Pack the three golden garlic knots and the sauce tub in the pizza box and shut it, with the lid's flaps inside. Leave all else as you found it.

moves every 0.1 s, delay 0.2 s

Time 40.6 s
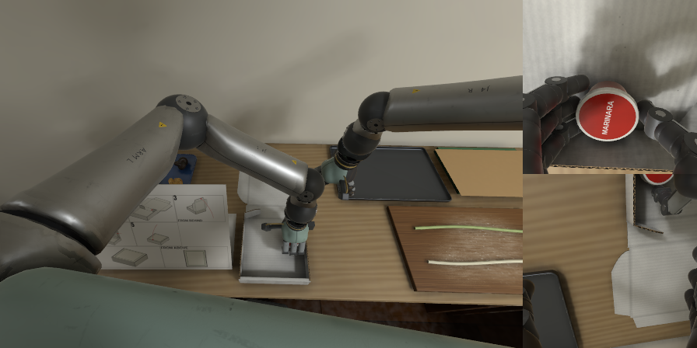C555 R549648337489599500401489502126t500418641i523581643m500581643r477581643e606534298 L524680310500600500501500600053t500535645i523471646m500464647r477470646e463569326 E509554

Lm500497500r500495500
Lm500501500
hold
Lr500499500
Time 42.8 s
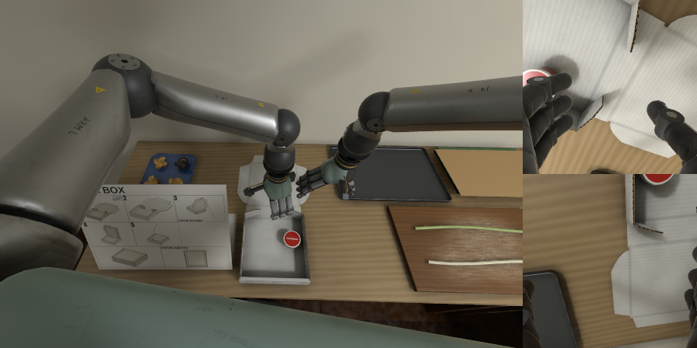C555 R549648337489599500401489502126t500418641i523581643m500581643r477581643e606535298 L508657336500600500462500592072t500545645i523457647m500456647r477456647e444554331 E509554

L452498542500475500500e470499497
L448499535501477499500e467499496
L443500528501478500500e463500492
L439501518500479500500e461500490
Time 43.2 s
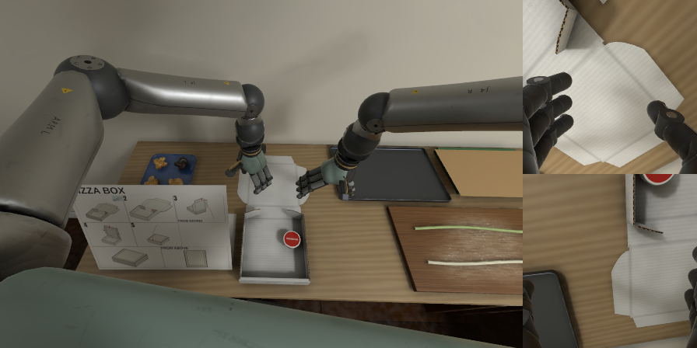C555 R549648337489599500401489502126t500418641i523581643m500581643r477581643e606535298 L489658356500600499431500572072t500545645i523457647m500456647r477456647e430555330 E509554

L439500509500482500500
L438502502501484500500
L438503497501485500500
L437501495500485500500
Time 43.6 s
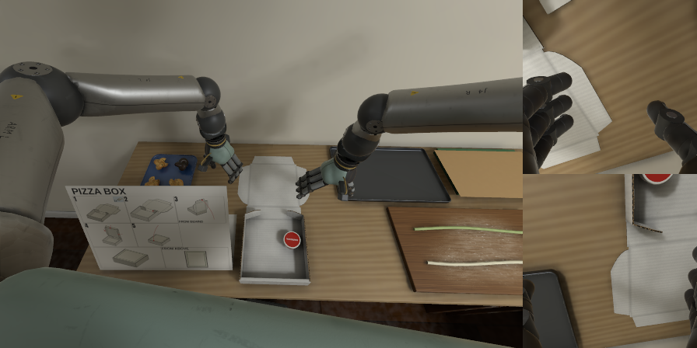C555 R549649337489599500401489502126t500418641i523581643m500581643r477581643e606535298 L460659364500600500411500546072t500545645i523457647m500456647r477456647e407555323 E509554

L439501494500486500500
L439502494500486500500e467499478
L439502494500486500500e470499477
L442501494500487501500e475499479
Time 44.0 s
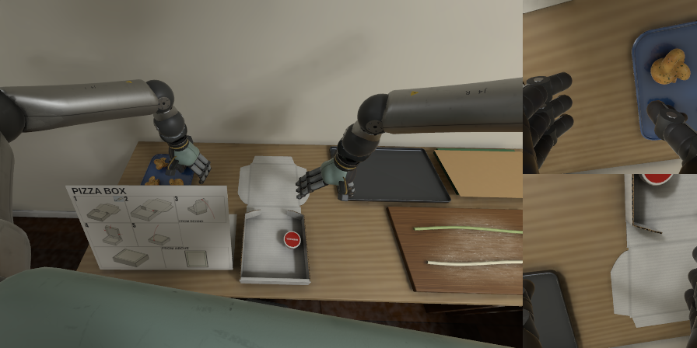C555 R549649337489599500401489502126t500418641i523581643m500581643r477581643e606535298 L436660363501600500404500527072t500545645i523457647m500456647r477456647e392555315 E509554

L464500496500492501500
L489499498
hold
hold
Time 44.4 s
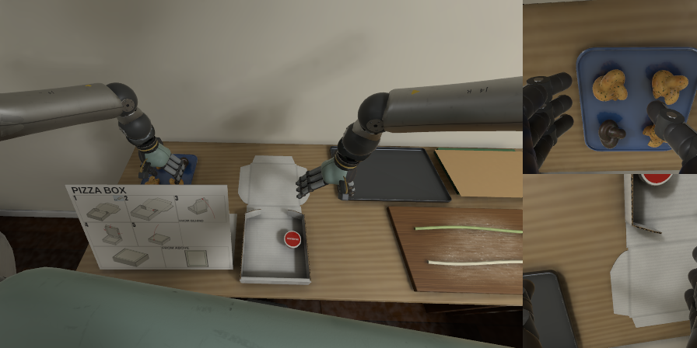C555 R549648337489599500401489502126t500418641i523581643m500581643r477581643e607535298 L417660361500600500401500512072t500545645i523457647m500456647r477456647e381554305 E509554

hold
hold
hold
L501499499
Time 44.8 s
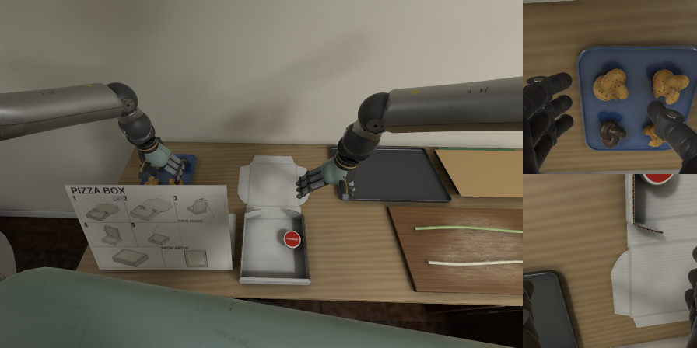C555 R549648337489599500401489502126t500418641i523581643m500581643r477581643e606535298 L416660361500600500401500512072t500545645i523457647m500456647r477456647e381554305 E509554

hold
hold
hold
hold
L500512505500497500500t500499500
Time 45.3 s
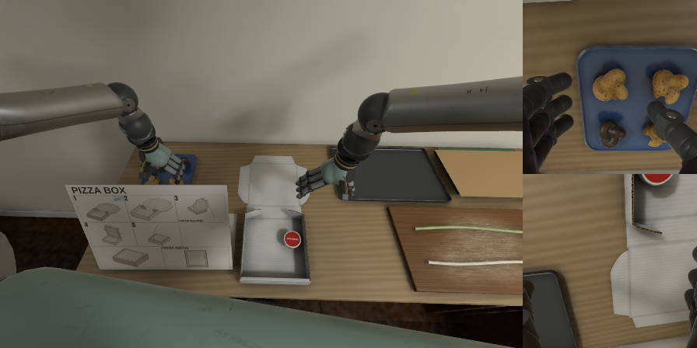C555 R549648337489599500401489502126t500418641i523581643m500581643r477581643e606535298 L417660361500600500401500512072t500545645i523457647m500456647r477456647e381554305 E509554

L500526510500493500500t500495500i500502500m500502500r500502500
L500531510500493500500t500498500i500501500m500501500r500501500
L500529508500495500500t500498500
L500527504501497500500t500501500i500501500m500501500r500501500
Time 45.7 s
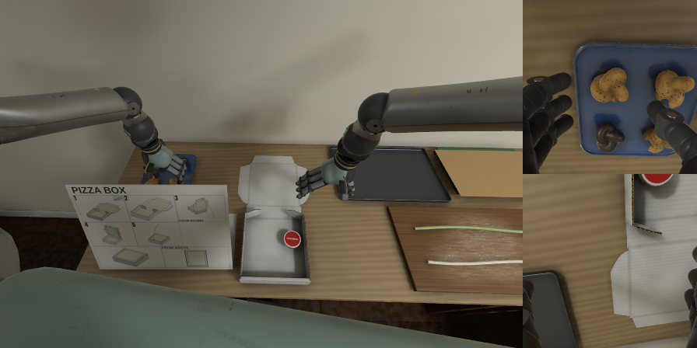C555 R549648337489599500401489502126t500418641i523581643m500581643r477581643e606535299 L417666364500600500400500507071t500545645i523457647m500456647r477456647e384557308 E509554

L500523500
L500517498
L501512498m500501500
L501506499
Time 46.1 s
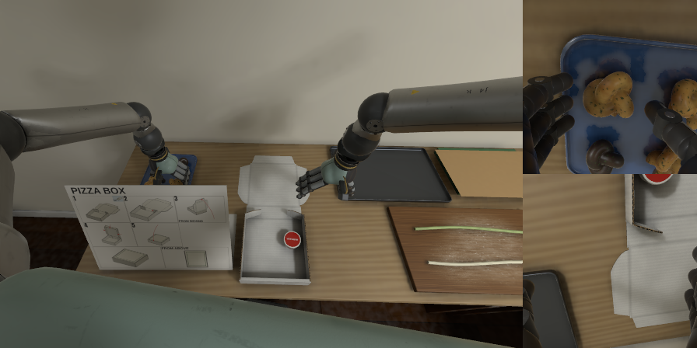C555 R549648337489599500401489502126t500418641i523581643m500581643r477581643e606535298 L416679366500600500400500502069t500543645i523458647m500457647r477458647e388564311 E509554

L501501500500500500500
hold
hold
Lt500498500i500502500m500502500r500502500
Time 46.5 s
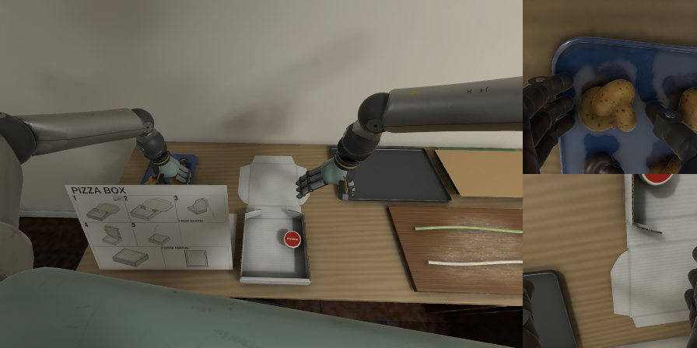C555 R549648337489599500401489502126t500418641i523581643m500581643r477581643e606535298 L416683366500600500400500502068t500544645i523458647m500458647r477458647e390566311 E509554

Lt500495500i500505500m500505500r500505500
Lt500491500i500508500m500508500r500508500
Lt500489500i500511500m500510500r500511500
Lt500488500i500512500m500512500r500512500
Lt500488500i500512500m500512500r500512500
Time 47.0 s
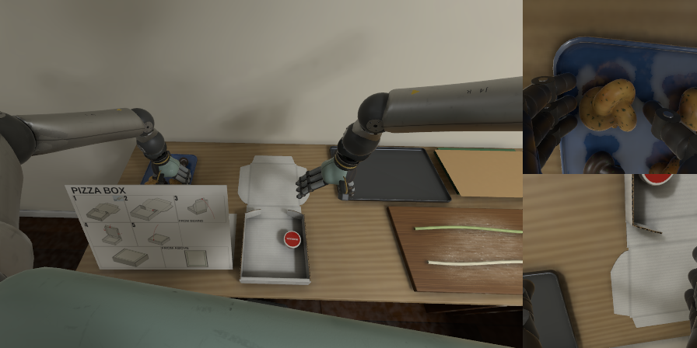C555 R549648337489599500401489502126t500418641i523581643m500581643r477581643e606535298 L416682366500600500400500502061t500540645i523462647m500462647r477462647e390566311 E509554

L501499498t500488500i500512500m500513500r500512500
Lt500498500i500501500m500502500r500501500
Lt500496499i500502499m500503499r500502499
Lt500496499i500502499m500504499r500502499
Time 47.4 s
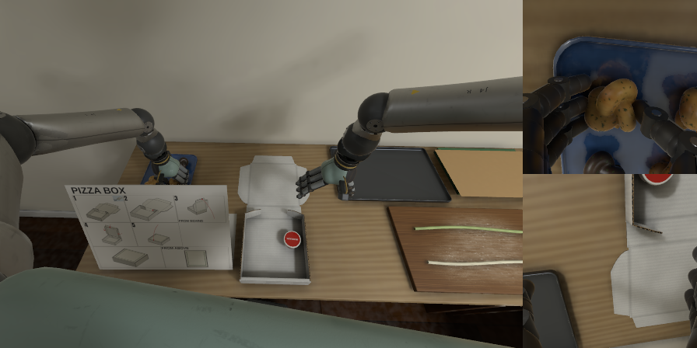C555 R549648337489599500401489502126t500418641i523581643m500581643r477581643e606535298 L416682366500600500400500502034t500527645i523477647m500475647r477477647e390566311 E509554

Lm500505499
hold
hold
hold
Lr500501500
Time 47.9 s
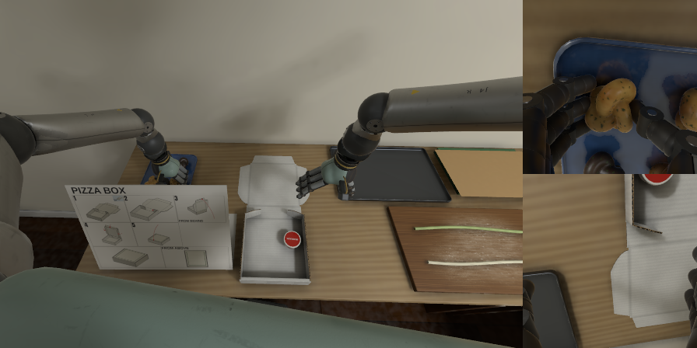C555 R549648337489599500401489502126t500418641i523581643m500581643r477581643e606535298 L416682366500600500400500502030t500524645i523479646m500477647r477479646e390566311 E509554

hold
L500497499i500501500
L501490499
L501480499
L501467498t500498499e495483500
L505458498e494479498
L523460499e503482504
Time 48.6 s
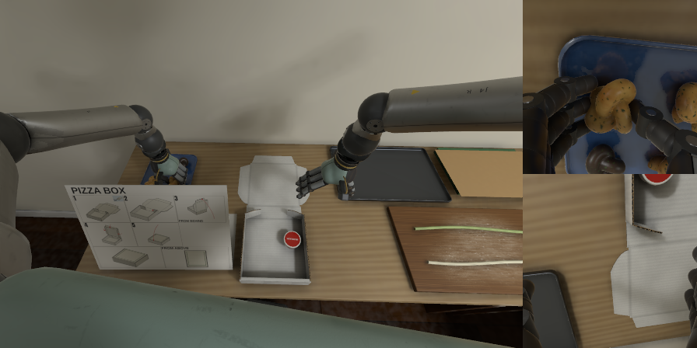C555 R549648337489599500401489502126t500418641i523581643m500581643r477581643e606535298 L416677366500600500400500502030t500524645i523480646m500477647r477480646e387561310 E509554

L542468499t500498500
L557481500
L564491500
L567495500
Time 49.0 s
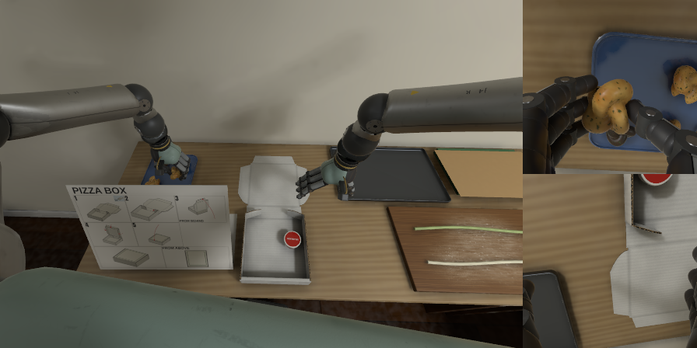C555 R549649337489599500401489502126t500418641i523581643m500581643r477581643e607535299 L429662367500600500400500502028t500523644i523480646m500477647r477480646e391556314 E509554

L566495500m500503499r500501500e544501524
L565495497i500501500e545500521
L565495493e546502518
L563496485
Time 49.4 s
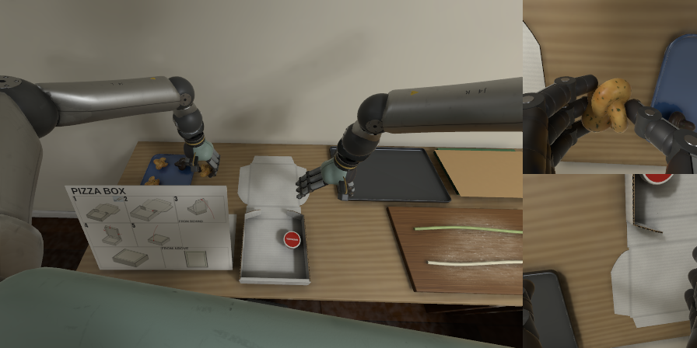C555 R549649337489599500401489502126t500418641i523581643m500581643r477581643e606535298 L457660367500600500400500502028t500523644i523480646m500477647r477480646e408557323 E509554

L561497477
L556499467500500499500e536503509
L549499459e532496507
L541500450e528499505
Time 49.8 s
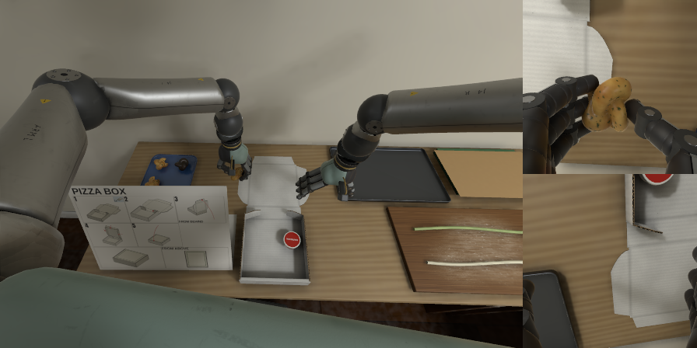C555 R549649337489599500401489502126t500418641i523581643m500581643r477581643e606535298 L484659359500600500400500502027t500522644i523481646m500478646r477480646e425559329 E509554

L534501445e524501503
L530502440e524499502
L527502439e527501501
L525503440e529500501
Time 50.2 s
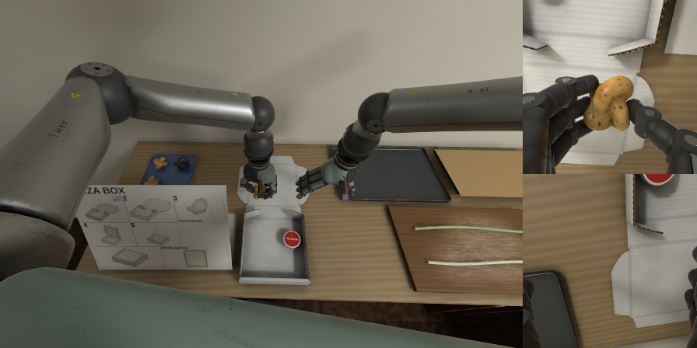C555 R549648337489599500401489502126t500418641i523581643m500581643r477581643e606535298 L500658341500600500400500502027t500522644i523481646m500478646r477480646e433557330 E509554

L524504440e538499499
L523505440e539504497
L523508443e539513494
L515521458e530521493
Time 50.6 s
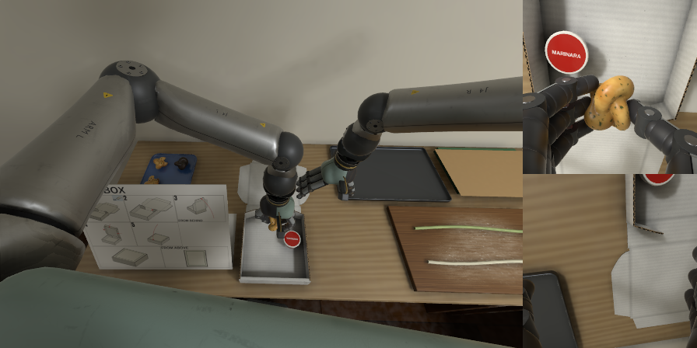C555 R549649337489599500401489502126t500418641i523581643m500581643r477581643e606535298 L513661311500600500400500502027t500522644i523481646m500478646r477481646e452558330 E509554

L509531475
L503537489
L499538497
L498529500e497523495
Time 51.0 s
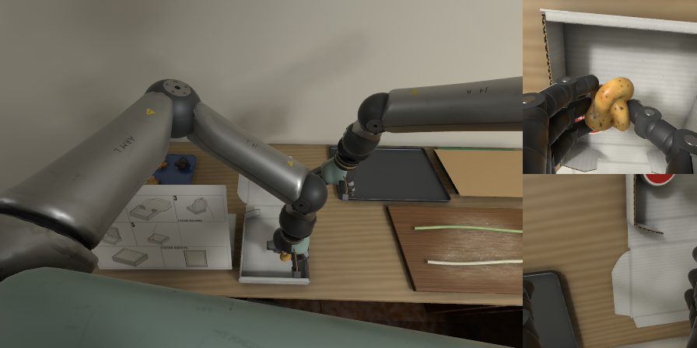C555 R549648337489599500401489502126t500418641i523581643m500581643r477581643e605535299 L519671296500600500400500502027t500522644i523481646m500478646r477481646e462568327 E509554

L498518499t500498500e496518496
L499508499
hold
Lm500503500
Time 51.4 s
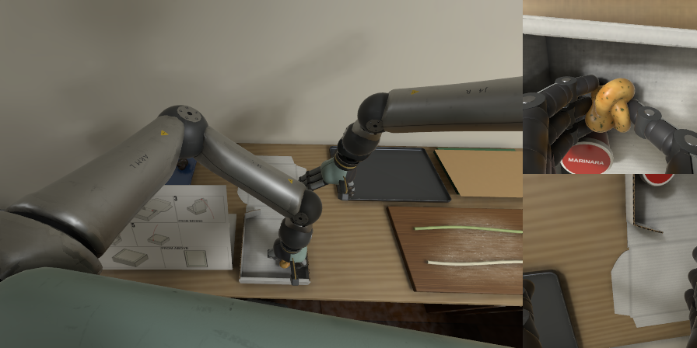C555 R549649337489599500401489502126t500418641i523581643m500581643r477581643e606535298 L519682295500600500400500502027t500522644i523481646m500478646r477481646e462576325 E509554

Lr500501500
Li500501500
hold
L498500499
Lt500498499
L498500499
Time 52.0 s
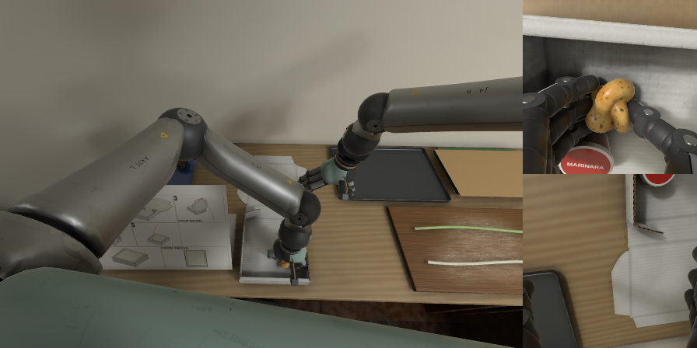C555 R549648337489599500401489502126t500418641i523581643m500581643r477581643e606535298 L519682295500600500400500502025t500522645i523481646m500479647r477481646e461576325 E509554

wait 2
L499499499t500499500
Lt500501500i500499500m500501499r500499500
Lt500507501i500492501m500495500r500493501
Lt500514501i500485501m500488500r500486501
Lt500515500i500484500m500487500r500484500
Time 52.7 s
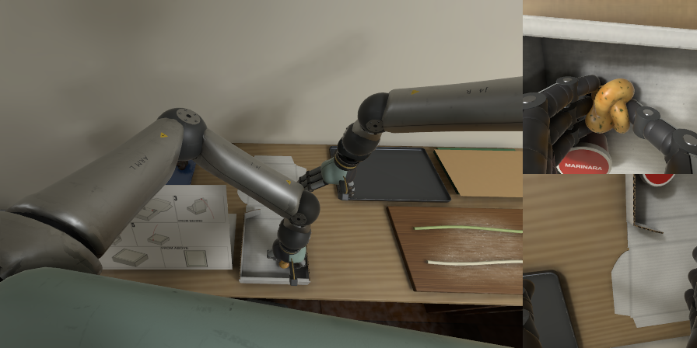C555 R549648337489599500401489502126t500418641i523581643m500581643r477581643e605535298 L519683295500600500400500502025t500521644i523481646m500479646r477481646e461576325 E509554

Lt500512500i500489500m500490500
Lt500507500r500494500
Lt500503500
hold
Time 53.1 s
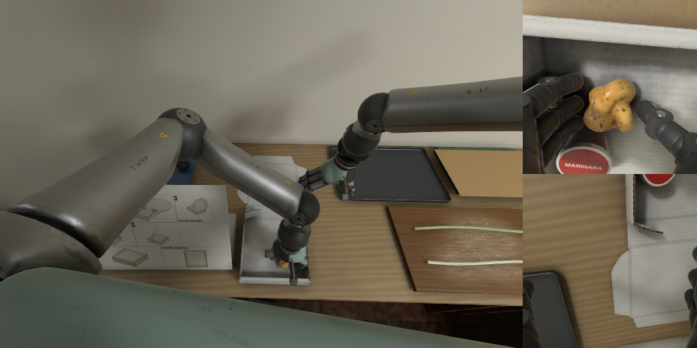C555 R549648337489599500401489502126t500418641i523581643m500581643r477581643e605535298 L519683295500600500400500502052t500535645i523466646m500466647r477466646e461576325 E509554

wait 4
L499495499
L499488499
L499475499
L499461499e500474506
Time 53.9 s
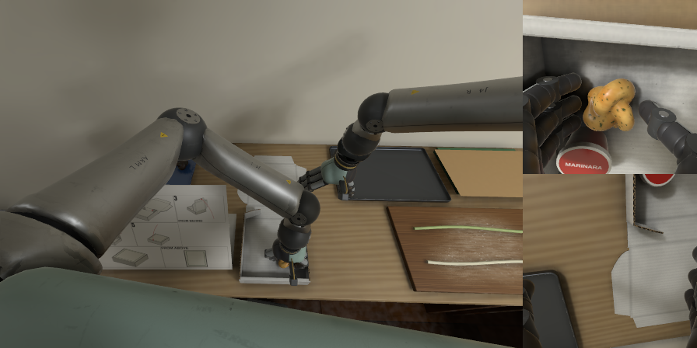C555 R549648337489599500401489502126t500418641i523581643m500581643r477581643e605535298 L519681295500600500400500502054t500537645i523465647m500465647r477464647e461574326 E509554

L496456508500499500500e496459509
L490459522500497500500e484456510
L482470539500495500500e469467509
L476485552500493500500e463482506
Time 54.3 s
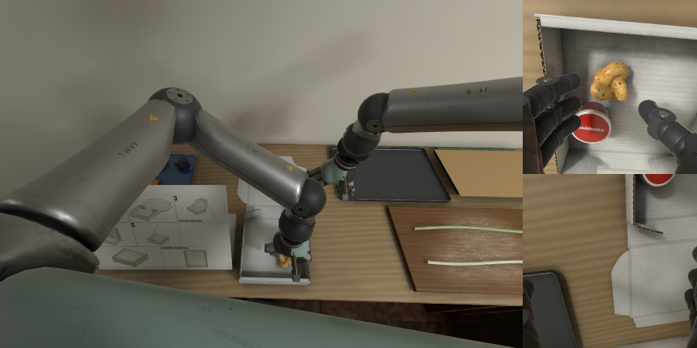C555 R549649337489599500401489502126t500418641i523581643m500581643r477581643e605535298 L518665298500600500400500501054t500537645i523465647m500465647r477464647e457559329 E509554

L473493561500492500500
L473496562500492500500
L473497561500492500500
L473496560500492500500e477493499
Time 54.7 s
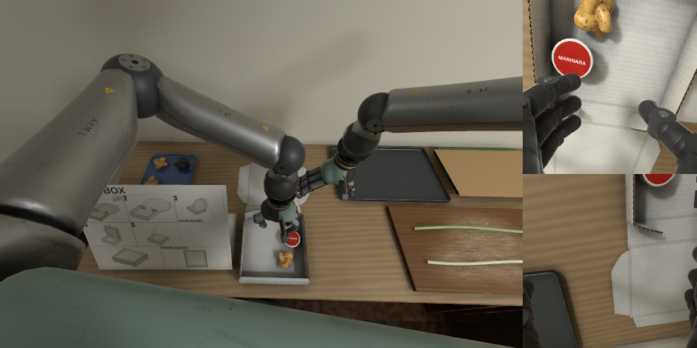C555 R549649337489599500401489502126t500418641i523581643m500581643r477581643e606535298 L508659322500600500400500490055t500537645i523465647m500465647r477464647e441553331 E509554

L469496557501492500500e480491499
L463496554501493500500e479494498
L455497548500493500500e474501497
L448498540500492500500e470503496
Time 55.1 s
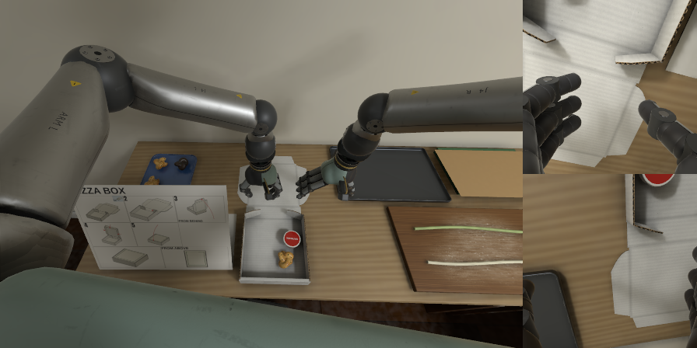C555 R549649337489599500401489502126t500418641i523581643m500581643r477581643e606535298 L495658348500600500402500478055t500537645i523465647m500465647r477464647e431550330 E509554

L442499529501493500500
L439500518501494500500
L436500509500495501500
L436500501500496501500
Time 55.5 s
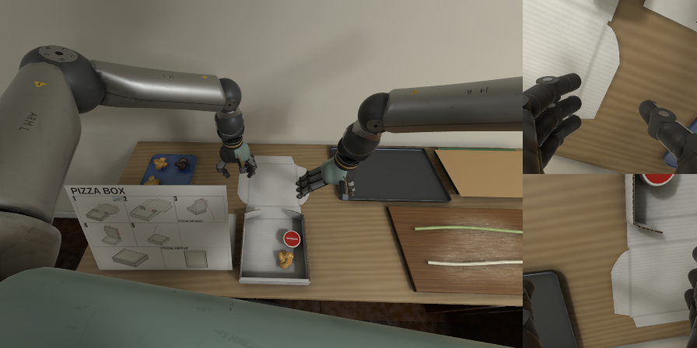C555 R549649337489599500401489502126t500418641i523581643m500581643r477581643e606535298 L472658364500600500405500468055t500537645i523465647m500465647r477464647e415550326 E509554

L437501497501496500500e459498480
L436502495501495500500e460496479
L436502495500496500500
L435501495500496500500
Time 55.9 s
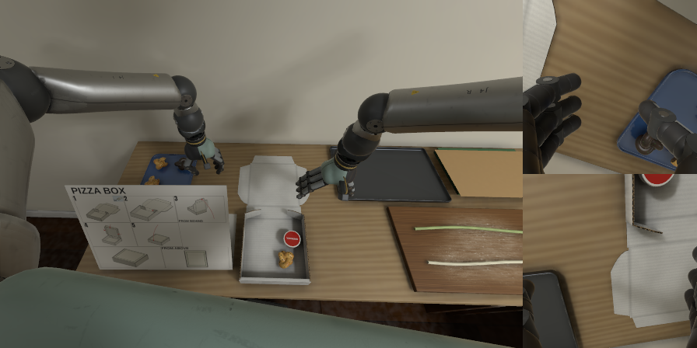C555 R549648337489599500401489502126t500418641i523581643m500581643r477581643e606535298 L445658365500600500408501462055t500537645i523465647m500465647r477464647e396549317 E509554

L436502495500496500500
L437501495500496501500
L436501495500496501500e479499480
L437500495500496500500e483498482
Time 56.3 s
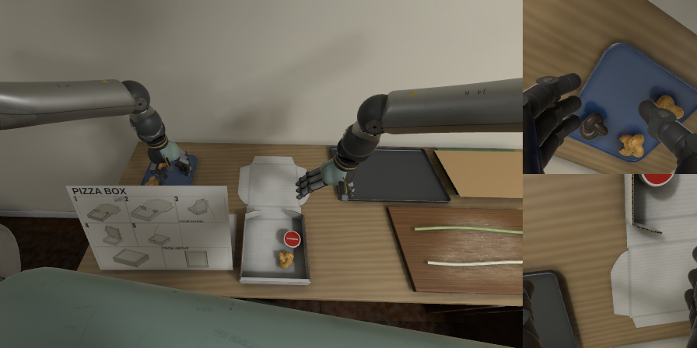C555 R549649337489599500401489502126t500418641i523581643m500581643r477581643e606535298 L420660364501600500410501457055t500537645i523465647m500465647r477464647e385550309 E509554

L452500496500497500500
L478499497
hold
L503499499500500501500
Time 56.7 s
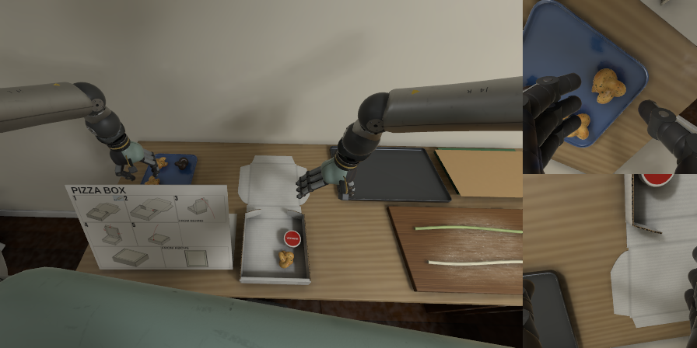C555 R549648337489599500401489502126t500418641i523581643m500581643r477581643e607535298 L394660362501600500412501452055t500537645i523465647m500465647r477464647e376549300 E509554

hold
L501503500500505501500t500504500i500496500m500496500r500497500
L500510503500514500500t500507500i500493500m500493500r500494500e507510508
L500516506500521500500r500494500
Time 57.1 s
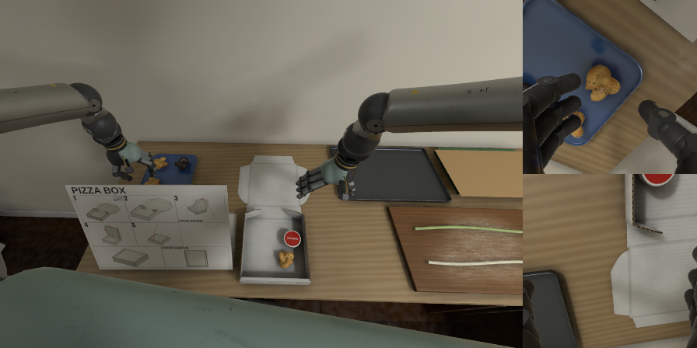C555 R549648337489599500401489502126t500418641i523581643m500581643r477581643e606535298 L393660362500600500412500452055t500537645i523465647m500465647r477464647e376549300 E509554

L501517507500523501500
L502518507500523501500
L501520506501522500500
L500522504501516500500e510519509
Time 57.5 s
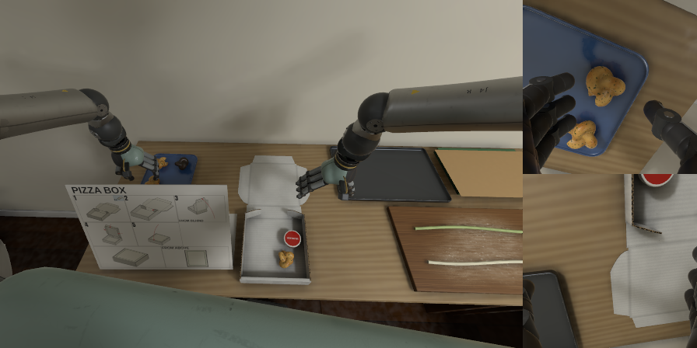C555 R549648337489599500401489502126t500418641i523581643m500581643r477581643e607535298 L393668365500600500402500482067t500543645i523458647m500458647r477459647e381554305 E509554

L500525501500508500500e511522507
L500524498500503500500e511517508
L501517499
L501509499
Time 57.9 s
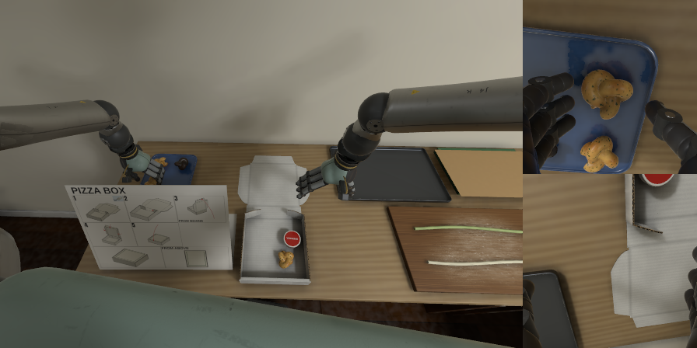C555 R549648337489599500401489502126t500418641i523581643m500581643r477581643e606535298 L393679367501600499400501501068t500544645i523458647m500458647r477458647e384561308 E509554

L502503499
hold
hold
hold
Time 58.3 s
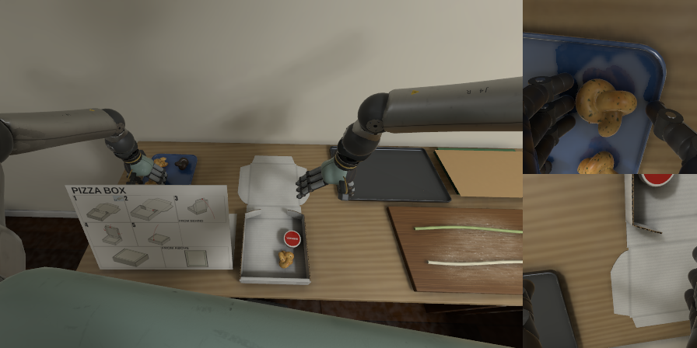C555 R549648337489599500401489502126t500418641i523581643m500581643r477581643e606535299 L393682367500600500400500502069t500545644i523458647m500458647r477458647e385562309 E509554

L500500499t500496501i500504500m500503500r500503500
L500499499t500492501i500507500m500507500r500507500
Lt500489500i500510500m500510500r500510500
Lt500488500i500511500m500512500r500512500
Lt500488500i500512500m500512500r500512500
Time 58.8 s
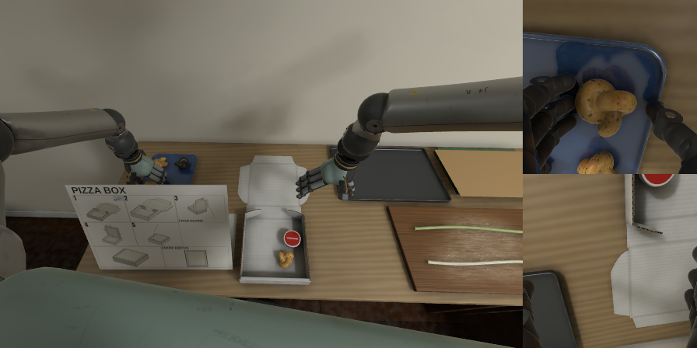C555 R549649337489599500401489502126t500418641i523581643m500581643r477581643e606535298 L392682367499600500400499502065t500543645i523461647m500460647r477461647e385562309 E509554

Lt500489500i500512500m500512500r500512500
Lt500489500i500511500m500511500r500507500
Lt500489500i500505500m500505500r500506500
Lt500494500i500504500m500505500r500504500
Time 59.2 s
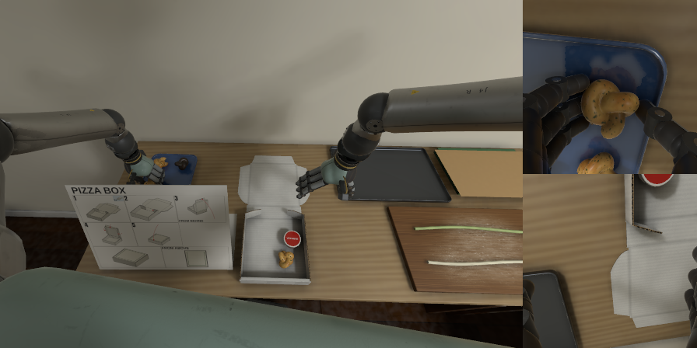C555 R549648337489599500401489502126t500418641i523581643m500581643r477581643e606535298 L393682367500600500400500502038t500531645i523475647m500475647r477476647e385562308 E509554

L501497498t500494500
L501490498t500496499i500503499m500504499r500502499
L501480499t500495498i500503499m500504499r500503499
L502466499i500503499m500504499
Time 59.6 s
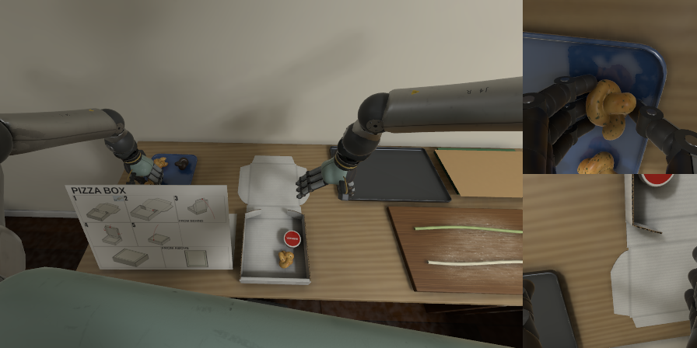C555 R549648337489599500401489502126t500418641i523581643m500581643r477581643e606535298 L393682367500600500400500502029t500525646i523479647m500479647r477480647e385562308 E509554

L507457498
L526461498t500497499
L545472498i500502500e508488509
L559483499e518491517
